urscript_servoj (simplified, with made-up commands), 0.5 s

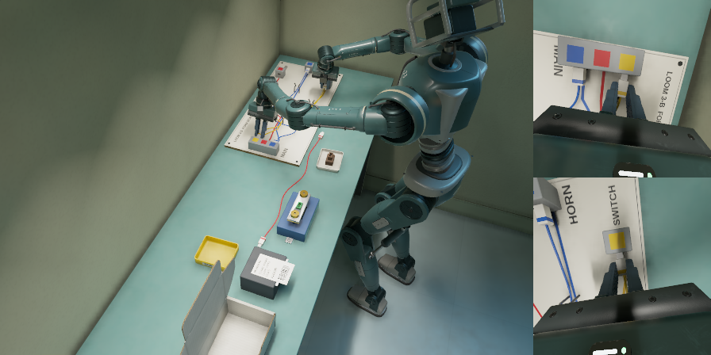R joints 72 21 -88 67 -121 87 114, 577 -184 846, 13 -29 -95, -91 -41 1, 15. L joints 75 22 -90 52 -111 91 138, 577 257 846, -9 31 -95, 96 27 0, 15. Torso joints 414. Base. Camera -396 1330 2106, 45 -52 -72, -75 -66 0
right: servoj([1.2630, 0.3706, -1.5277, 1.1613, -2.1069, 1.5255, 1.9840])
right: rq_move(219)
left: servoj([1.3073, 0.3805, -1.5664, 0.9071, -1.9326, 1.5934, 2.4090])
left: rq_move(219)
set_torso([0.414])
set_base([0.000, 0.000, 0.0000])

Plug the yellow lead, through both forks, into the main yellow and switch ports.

right: servoj([1.2697, 0.3845, -1.5330, 1.1855, -2.1159, 1.5447, 2.0033])
right: rq_move(254)
left: servoj([1.3124, 0.3986, -1.5717, 0.9493, -1.9391, 1.6143, 2.4444])
left: rq_move(255)
